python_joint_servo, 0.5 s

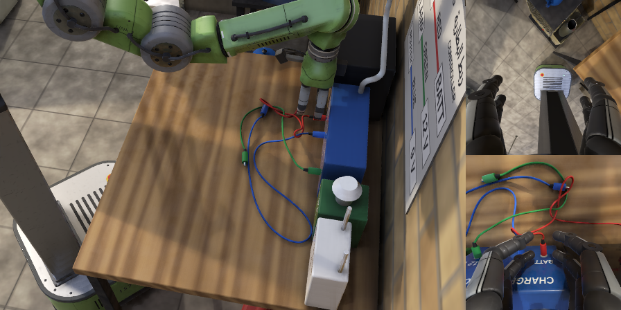R joints 31 15 32 59 126 141 49, 493 -446 89, -4 4 -100, 71 71 0, 29, tips 18 -23 146, 18 23 146, -18 23 147, -18 -23 146. L joints -15 -43 75 82 116 153 -139, 370 117 138, 0 0 -100, 0 -100 0, 126, tips 18 74 147, 18 -74 147, -18 -74 147, -18 74 147. Torso joints 805. Base. Camera -70 -1006 934, 33 51 -80, 83 -56 -1
right.servo_j([0.547, 0.258, 0.560, 1.038, 2.202, 2.457, 0.859])
right.gripper.move(0.029)
right.move_thumb(0.018, -0.023, 0.146)
right.move_index(0.018, 0.023, 0.146)
right.move_middle(-0.018, 0.023, 0.147)
right.move_ring(-0.018, -0.023, 0.146)
left.servo_j([-0.270, -0.747, 1.317, 1.429, 2.024, 2.664, -2.418])
left.gripper.move(0.126)
left.move_thumb(0.018, 0.074, 0.147)
left.move_index(0.018, -0.074, 0.147)
left.move_middle(-0.018, -0.074, 0.147)
left.move_ring(-0.018, 0.074, 0.147)
torso.move(0.805)
base.move(0.000, 0.000, 0.000)

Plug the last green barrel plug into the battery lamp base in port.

right.servo_j([0.546, 0.241, 0.513, 1.086, 2.259, 2.370, 0.921])
right.gripper.move(0.020)
right.move_thumb(0.018, -0.017, 0.145)
right.move_index(0.018, 0.013, 0.144)
right.move_middle(-0.018, 0.013, 0.144)
right.move_ring(-0.018, -0.014, 0.144)
